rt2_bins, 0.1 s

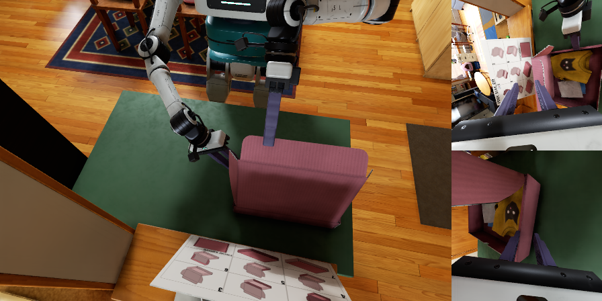R 594 79 74, 1 56 -83, 3 -83 -56, 37. L 657 183 387, 64 3 -77, -77 -4 -64, 45. Base. Camera 986 180 903, -46 -15 -87, -22 97 -5

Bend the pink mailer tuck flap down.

0 128 128 128 128 128 128 182 129 128 127 128 128 128 166 128 128 128
